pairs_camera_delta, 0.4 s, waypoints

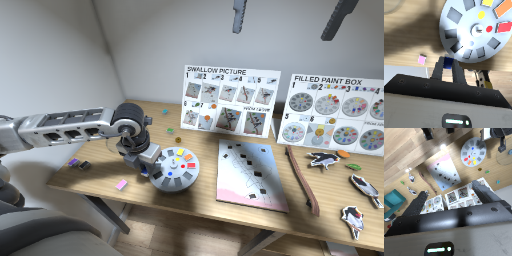R 127 -146 214, 0 74 67, -91 -28 32, 110. L -147 130 479, -3 71 71, 93 27 -23, 21. Base. Head 25 42. Camera 509, 0 -74 -67

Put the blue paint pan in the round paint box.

R: position x=+0 y=+0 z=+0 | L: position x=+56 y=+28 z=+14 rotation rx=+1.2 ry=-1.8 rz=+0.0 grip=-21 | base forward=+0 left=+0 turn_left=+0.0
